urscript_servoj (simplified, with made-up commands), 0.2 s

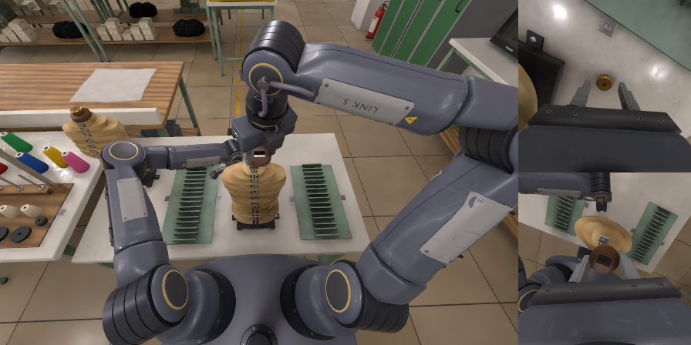R joints 8 26 75 96 142 -90 44, 335 -14 433, 13 7 -99, 46 -89 0, 53. L joints 20 77 48 89 96 -67 -3, 499 73 25, 0 0 -100, 92 38 0, 52. Torso joints 535. Base. Camera 44 -2 789, 56 -2 -83, -3 -100 0
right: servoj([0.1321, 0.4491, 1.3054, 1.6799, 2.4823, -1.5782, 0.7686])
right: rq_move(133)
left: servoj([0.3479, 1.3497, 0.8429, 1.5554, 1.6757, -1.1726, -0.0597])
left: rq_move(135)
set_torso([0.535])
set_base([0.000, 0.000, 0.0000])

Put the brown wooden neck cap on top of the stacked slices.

right: servoj([0.0969, 0.5066, 1.2593, 1.6816, 2.4316, -1.5445, 0.7738])
right: rq_move(155)
left: servoj([0.3446, 1.3661, 0.8262, 1.5479, 1.6611, -1.1628, -0.0538])
set_base([0.000, 0.000, -0.0001])
